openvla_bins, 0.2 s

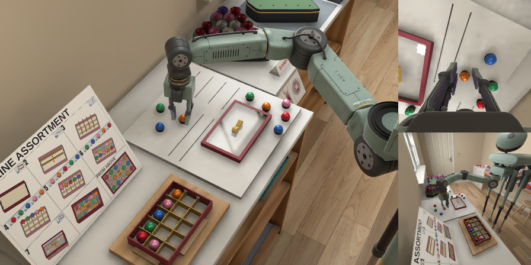R -57 -54 1535, 0 67 74, -98 -15 13, 32. Base. Camera 1183, 0 -66 -75

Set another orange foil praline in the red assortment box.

128 130 130 128 128 128 68 128 128 128
